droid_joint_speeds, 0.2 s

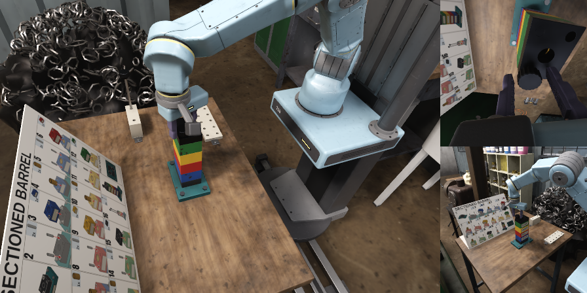R joints -40 42 -40 85 8 74 42, 607 158 226, 1 0 -100, -93 -36 -1, 41. Torso joints 539. Base. Camera 707 621 667, -29 -63 -72, -93 35 7

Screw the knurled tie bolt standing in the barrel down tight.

[0.26, -0.18, 0.63, 0.04, -0.45, -0.20, -1.66, 0.42, 0.000, 0.000, 0.000, 0.00]
